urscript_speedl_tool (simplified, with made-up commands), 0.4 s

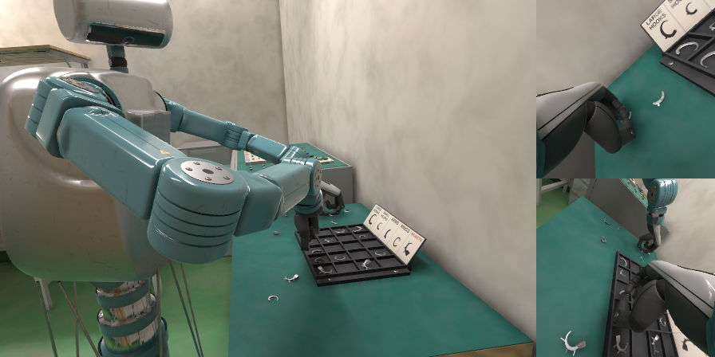R 67 331 678, 1 100 0, 31 0 95, 7, tips 18 31 106, 18 63 108, 7 43 73. L 171 377 976, 0 100 0, -99 0 -15, 0, tips 17 -37 106, 19 -53 107, 7 -44 72. Base. Camera 372, -2 23 97, 100 8 0

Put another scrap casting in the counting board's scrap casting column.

right: speedl(in_tool([0.033, -0.165, 0.007, 0.00, 0.00, 0.49]), a=5)
right: rq_move(237)
right: set_thumb([0.000, 0.000, 0.000])
right: set_index([0.000, 0.000, 0.000])
right: set_middle([0.000, 0.000, 0.000])
left: speedl(in_tool([-0.014, 0.000, -0.060, 0.00, 0.00, 0.00]), a=5)
left: rq_move(255)
left: set_thumb([0.001, 0.005, 0.005])
left: set_index([0.001, -0.005, 0.006])
left: set_middle([0.000, 0.000, -0.010])
set_base([0.000, 0.000, 0.000])
